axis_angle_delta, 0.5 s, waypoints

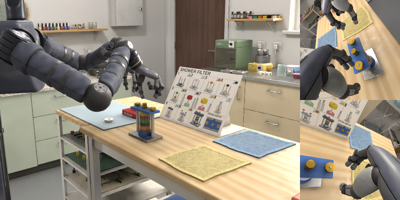R 558 -81 1062, -1 0 -100, 100 2 -1, 39, tips 15 19 124, 24 73 125, 6 73 125, -10 41 66, -21 39 60. L 505 89 1062, -1 0 -100, -56 83 0, 39, tips 15 -19 124, 24 -73 125, 6 -73 125, -10 -40 66, -21 -39 60. Base. Camera 290 -1450 1370, 19 96 -23, 98 -20 -2

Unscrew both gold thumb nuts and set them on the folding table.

right position: 2.3 3.1 -2.4; rotation: 0.37 -0.93 -0.05 0.3; gripper: 3.6; thumb: -0.1 0.3 0.0; index: 0.0 0.0 0.1; middle: 0.0 -0.1 0.0; ring: 0.0 0.0 0.0; little: 0.0 0.0 0.0
left position: 2.4 -3.3 -1.7; rotation: 0.00 0.00 -1.00 24.3; gripper: 3.6; thumb: 0.0 -0.3 0.0; index: 0.0 0.0 0.0; middle: 0.0 0.1 0.0; ring: 0.0 -0.1 0.0; little: 0.0 0.0 0.0
base: 0.0 0.0 0.0
